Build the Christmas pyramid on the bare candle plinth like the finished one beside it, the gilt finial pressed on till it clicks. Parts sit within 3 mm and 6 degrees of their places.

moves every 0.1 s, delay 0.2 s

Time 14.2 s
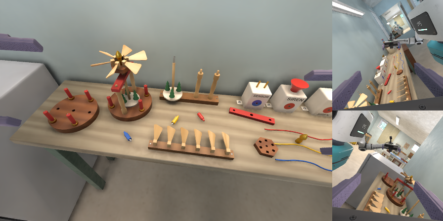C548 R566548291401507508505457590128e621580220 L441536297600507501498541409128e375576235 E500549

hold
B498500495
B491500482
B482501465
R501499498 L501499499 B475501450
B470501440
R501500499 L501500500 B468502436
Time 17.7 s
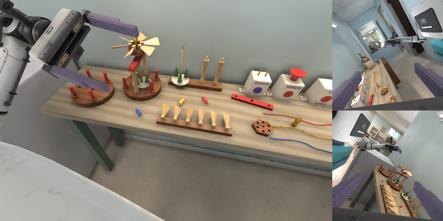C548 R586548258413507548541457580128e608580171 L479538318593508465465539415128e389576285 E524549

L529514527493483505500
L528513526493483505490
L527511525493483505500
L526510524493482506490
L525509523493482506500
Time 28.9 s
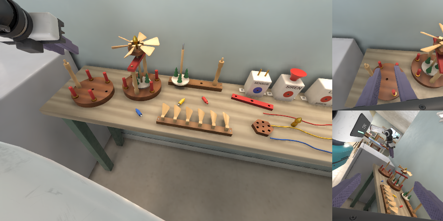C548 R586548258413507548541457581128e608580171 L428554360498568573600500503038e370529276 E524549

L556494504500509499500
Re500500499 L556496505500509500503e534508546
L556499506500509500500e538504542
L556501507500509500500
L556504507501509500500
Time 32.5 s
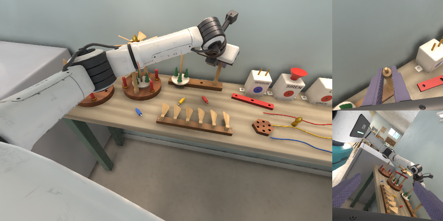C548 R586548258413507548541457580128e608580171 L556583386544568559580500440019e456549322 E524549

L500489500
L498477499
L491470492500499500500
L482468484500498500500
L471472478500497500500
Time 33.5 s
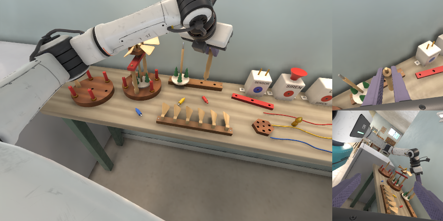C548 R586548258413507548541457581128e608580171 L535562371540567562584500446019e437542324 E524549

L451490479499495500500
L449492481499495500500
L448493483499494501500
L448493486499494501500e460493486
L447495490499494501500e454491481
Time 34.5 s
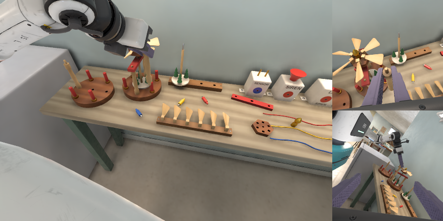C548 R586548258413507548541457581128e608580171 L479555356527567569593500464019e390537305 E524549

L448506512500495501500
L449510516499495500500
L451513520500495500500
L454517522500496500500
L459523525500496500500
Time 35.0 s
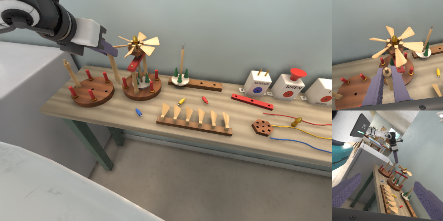C548 R586548258413507548541457580128e608580171 L450559364520568571596500473019e372531281 E524549

L464528525500496500500
L475531519
L487529511501498501500
L495518504
hold
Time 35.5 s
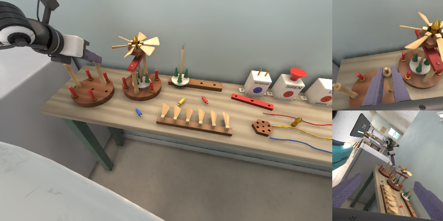C548 R586548258413507548541457580128e608580171 L434574375516568572598500479019e369528274 E524549

hold
hold
L500504499
L500508499
L500510499
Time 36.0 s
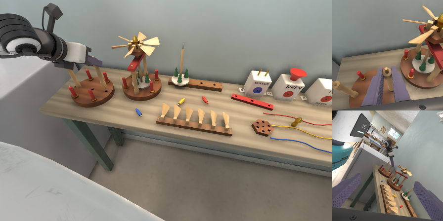C548 R586548258413507548541457581128e608580171 L434576375515567572598500479019e369528274 E524549

L500511499
L500512500
L499511500
L500507500499500499500
hold
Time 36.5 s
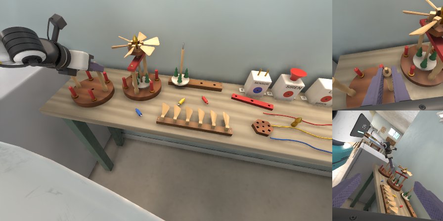C548 R586548258413507548541457581128e608580171 L433582374515567572598500479019e369528274 E524549

hold
L500500499
L500500499500500500514
hold
hold
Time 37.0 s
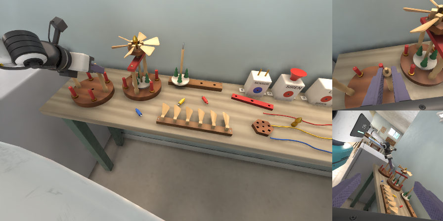C548 R586548258413507548541457581128e608580171 L433583374516567572598500479019e369528274 E524549

hold
hold
hold
hold
hold
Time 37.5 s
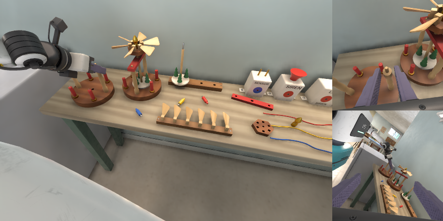C548 R586548258413507548541457581128e608580171 L433583374516568572598500479033e369528274 E524549

hold
L498491491
L496481481e495494482
L497471474
L502465474500499500500
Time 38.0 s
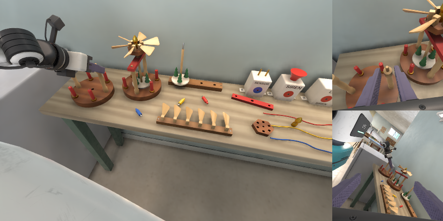C548 R586548258413507548541457580128e608580171 L432579370516568572598500479033e368526270 E524549

L513462482499498500500
L524460491499497500500
L534464500
L540470506500498500503
L544475510500497500500
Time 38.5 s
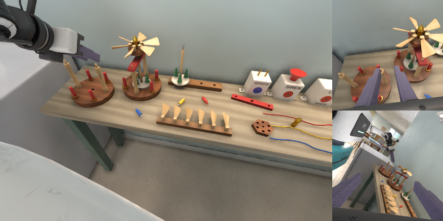C548 R586548258413507548541457581128e608580171 L440560362513568572598500482033e368527270 E524549

L547480511500496501504
L548485512500496501500
L549489512500497500500e555506549
L550493512500497500500e553499539
L550498512500497500503
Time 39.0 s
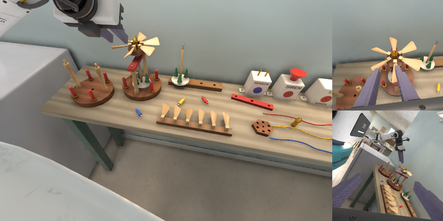C548 R586548258413507548541457581128e608580171 L467548368509569572599500488037e396538309 E524549

L551503512500497500500e551495525
L550508512500497500500e547492519
L548512513500498500500e541489514
L546517515500498499500e538492510
L543524516500498499500e537499507
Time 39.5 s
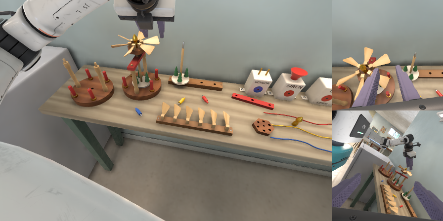C548 R586547258413507548541457580128e608579171 L494550375504569572600501494040e423533322 E524549

L539531518500498499500
L532535521500498499500
L525536524
L515532523
L506527522501500500500
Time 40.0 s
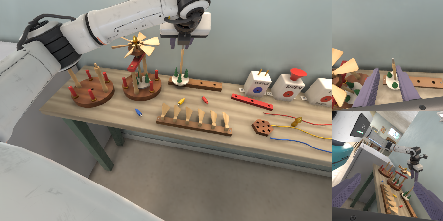C548 R586548258413507548541457581128e608580171 L514567386500570572600500499040e442537325 E524549

L501522519
L500517516500500499500
L499510510
hold
hold
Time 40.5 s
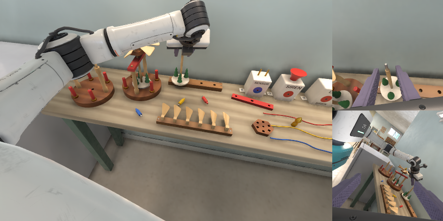C548 R586548258413507548541457581128e608580171 L515577395500570572600500500040e444542324 E524549

hold
L501499500
L502499499500500501460
hold
hold
hold
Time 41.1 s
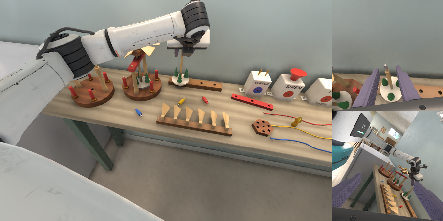C548 R586548258413507548541457580128e608580171 L516577395500569572600501500040e445541324 E524549

hold
hold
L500498500
L500488500
L499477499
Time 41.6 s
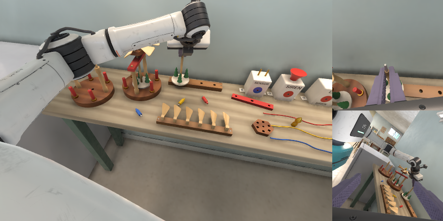C548 R586548258413507548541457581128e608580171 L516577395500569572600501500009e445541324 E524549

L496472490497499500500
L492470480495499500500
L485471470493498500500
L478473462492497500500
L474475459492496500500e480477499
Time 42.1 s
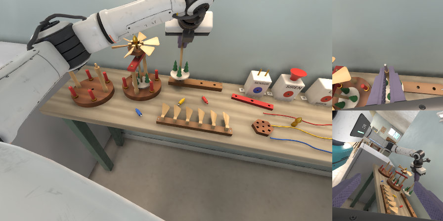C548 R586548258413507548541457581128e608580171 L512562387499574567600500501009e443534325 E524549

L470476460492496500500e474467497
L467475464493496500500e469463493
L464475467495497500500e466463489
L462474471496497500500e464464485
L460473474498496500500e464466482
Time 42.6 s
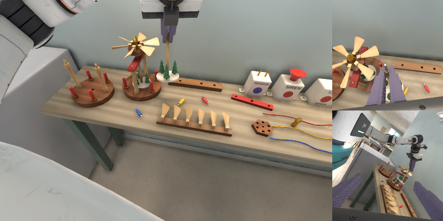C548 R586548258413507548541457581128e608580171 L498549368496581559600500507009e432522323 E524549

L457473479499496500500e463470478
L455472484500496500500e461473474
L454472490501497500500e462477471
L453474494502497501500e463485471
L451476500503497501500e466497476
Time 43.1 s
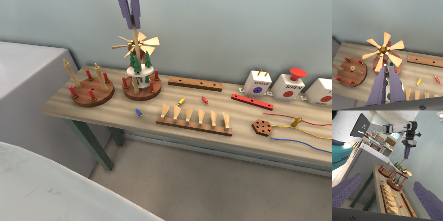C548 R586548258413507548541457581128e608580171 L472533356493581558599499513009e406503309 E524549

L450478505504497501500e469508481
L449482510505498501500e471515483
L449487514505498501500e473519484
L450495519505498501500e475522485
L452504523505498501500e478525486
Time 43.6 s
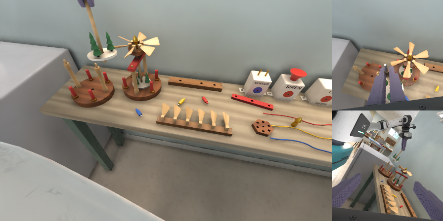C548 R586548258413507548541457580128e608580171 L445522359490576564599499517009e389508298 E524549

L456515525504498501500e479527485
L461525525504498501500
L469535523503499501500
L476543519503499501500
L483547514
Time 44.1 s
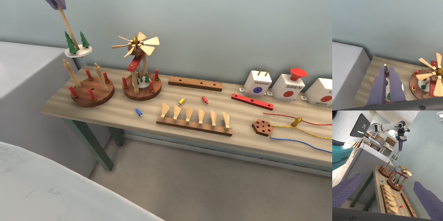C548 R586548258413507548541457581128e608580171 L424530371487572568598499520009e379519291 E524549

L488549510502500500500
L493550507
L497548503
L499539501500500500500
L500529500
